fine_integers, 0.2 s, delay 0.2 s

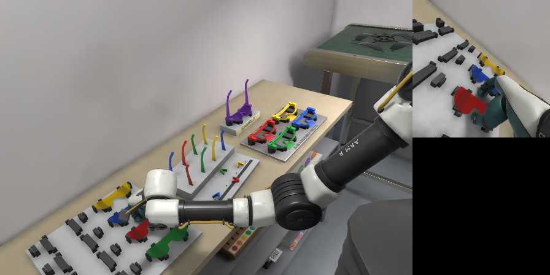R 598 -341 22, 0 0 -100, 74 -67 0, 43, tips 15 17 124, 24 75 125, 6 76 125, -10 40 66, -21 39 59. Base. Camera 366 230 697, 4 -82 -56, -100 1 -9
59817,-34064,2247,28717,12656,27,4300,1473,1749,12413,2373,7539,12545,607,7560,12528,-970,4018,6565,-2147,3940,5925,0,0,0

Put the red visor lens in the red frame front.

59776,-34025,2030,28743,12680,-9,2901,1452,2344,12432,2380,6650,12560,606,6692,12535,-973,4024,6541,-2071,3949,5944,12,12,2
